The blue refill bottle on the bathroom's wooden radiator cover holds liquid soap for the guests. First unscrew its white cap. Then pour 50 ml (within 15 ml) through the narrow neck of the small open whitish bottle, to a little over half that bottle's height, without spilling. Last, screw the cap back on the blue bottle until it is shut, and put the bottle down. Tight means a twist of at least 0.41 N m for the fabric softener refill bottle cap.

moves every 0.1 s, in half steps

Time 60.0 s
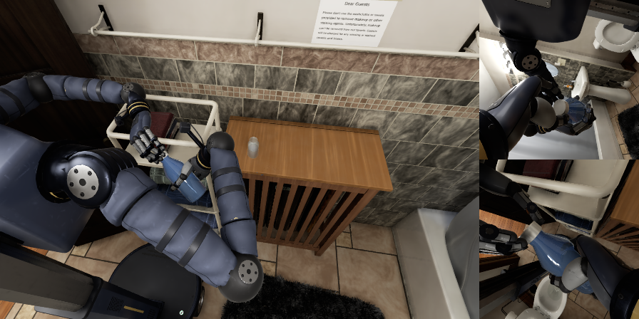C553 R447656344434550444489567573028t517521621i525566622m505562624r489570621l474588609e497627275 L437637359563565457516543589032t515481624i521434625m504434626r487435622l472433609e336612410

Li500505500m500500499r500505500l500505500
Lt500497500i500501500m500501500r500505500l500505500
Lt502480496i499508497m500505498r500504500
Lt503466490i499515495m500510497
L500500500504504498500t503466489i499517494m500511496
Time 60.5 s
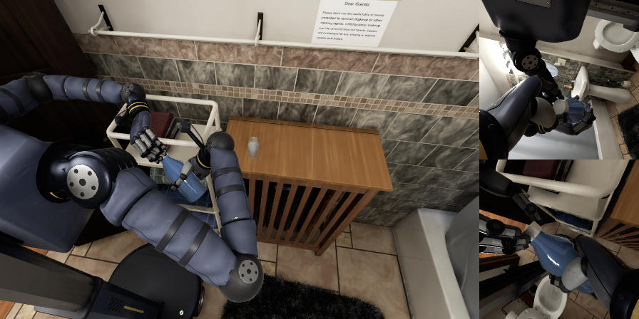C553 R447656344434550444488567573028t517521621i525566622m505562624r489570621l474588609e498627275 L437637359563565457517543589026t515477624i522436625m504435626r487441622l472439609e336612410

L500500500525526483500t503467488i499519493m501513495r500502500l500502500
L500500500551550467500t502468489m501514495
L503498501560560460500t502466487i498521492m501515494
L504498500562562459500t502462485i498523491m501516494
L502498499564564458500t502458481i498525489m501517493
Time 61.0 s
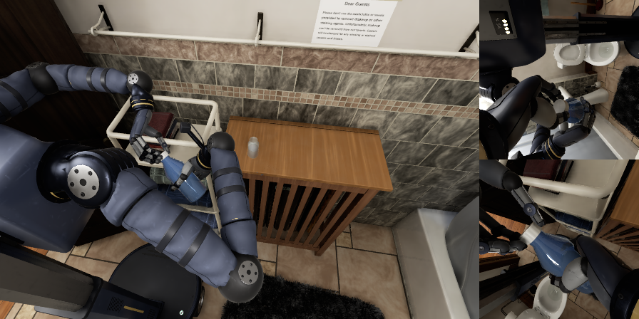C553 R447656344434550444488566574028t516521621i525566622m505562624r489570621l474588609e497627275 L438637359563564457563490577025t518476624i520436625m504436626r487443622l472441609e347603409

L500498500564564458500t502456480i499527489
L502496499560562460500t501456480
L502496499558558461500i503528488
L502496499554554465500
L502496499551550467500t498457480i498526489e503446494
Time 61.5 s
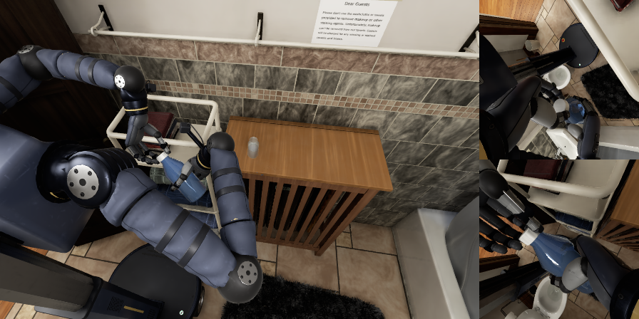C553 R447656344434550444488566574028t516521621i525566622m505562624r489570621l474588609e497627274 L438637359563565457576437516024t519475624i522436626m504436626r487443622l472441609e353589407

L501496497545546470500
L500496496540542473500
L500496496536538474500t495458480i505530487m502517492
L501496497535534475500
Rt509547481m500496498r500493498l499494501 L501498497531532477500t489460481i504531486
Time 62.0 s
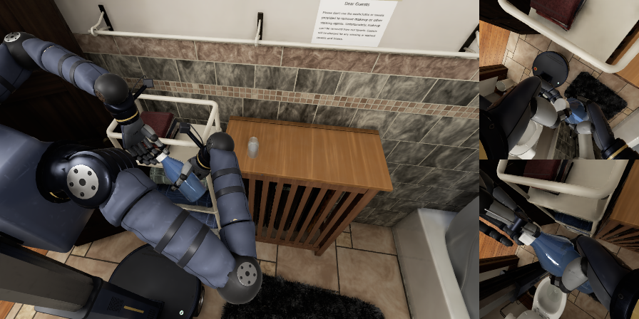C553 R447656344434551445489566575028t516521621i525566622m505562624r489570621l474588609e497628274 L438637359563565457557424468022t526473623i517434626m502437625r487443622l472441609e353580406

L501498497526528480500
L501496497516518487500t485461481
hold
hold
L501498497503502496500
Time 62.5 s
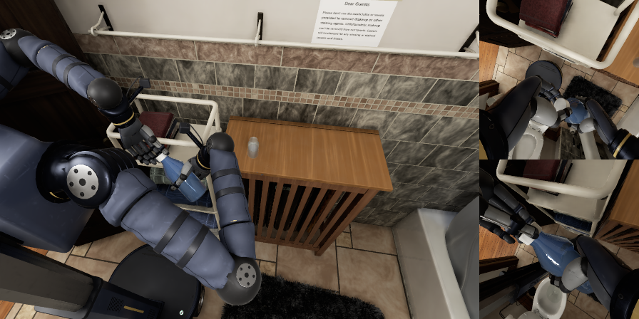C553 R447656344434552446490565575028t517521621i525566622m505562623r489570621l474586609e496628274 L438637359563565457548424456022t527472623i519434626m502437625r487443622l472441609e352578405

hold
hold
L501496497508508494500
L501496497514514488500
L501496497516518487500
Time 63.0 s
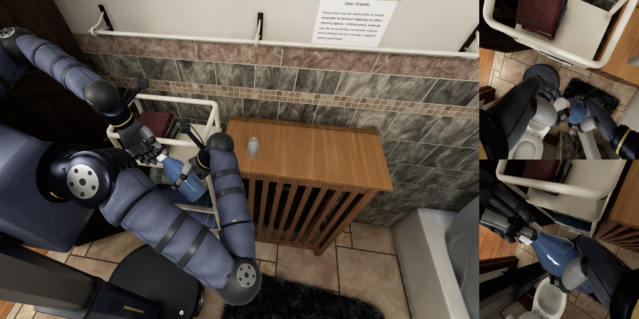C553 R447656344434552446490565575028t517521621i525566622m505562623r489570621l474586609e496628274 L438637359563565457543425449022t527472623i518433626m502438625r487443622l472441609e352577405

L501498497514516488500t485460480i501532486
hold
hold
Lt490467486i500524491m502512495
Lt494489498i500509498m501504499
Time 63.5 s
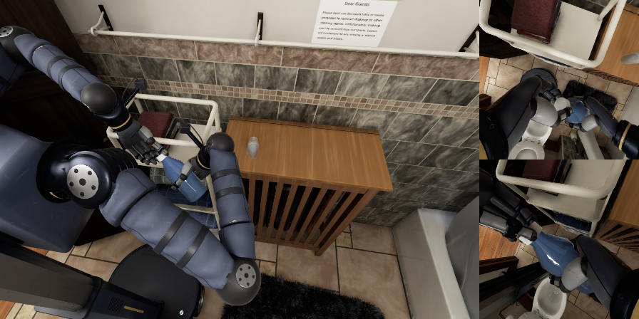C553 R447656344433552446490565575028t517521621i525566622m505561623r489570621l474586609e496628274 L438637359563565457538426445021t529472623i521433626m502438625r487443622l472441609e351576405

Lt499501500i499499500m500499500r500499500l500499500
Lt498503500i499498500m500498500r500497500l500497500
Lt497504500i499498500m500497500r500496500l500496500
R497500499 L500498500t498504500i500498500m500496500r500495500l500495500
Lt494511501i501492499m500486500r500482500l499484500
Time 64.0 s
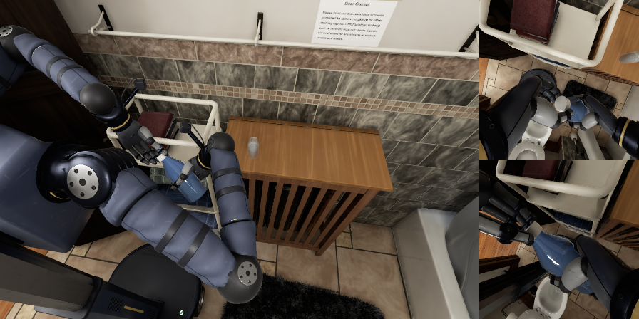C553 R447656344433550445489567574027t517521621i525566622m505561623r489569621l474586609e497627274 L438637359563565457537426443031t527476623i519427627m502433626r487437622l472435609e351576405

Lt491514501i502486498m501482499l501484500
Lt491511501m503482499r500487500l500486500
Lt493505500i501496499m502493499r500491500l501492500
Li500501500m501500500l500494500
hold
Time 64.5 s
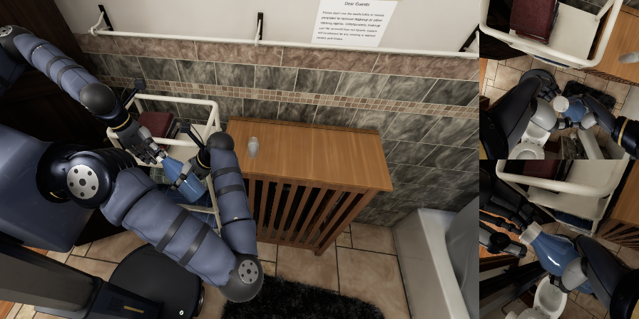C553 R447656344434550444489567573027t518521621i525566622m505561623r489569621l474586609e497627275 L439636359563564457537426443057t516488624i521416625m504416625r487418622l472416609e351576405

L498498501t499500500i500502500
Rr500493497l500496501 L489490506
L480480513i500501500
L470470520
L463464524
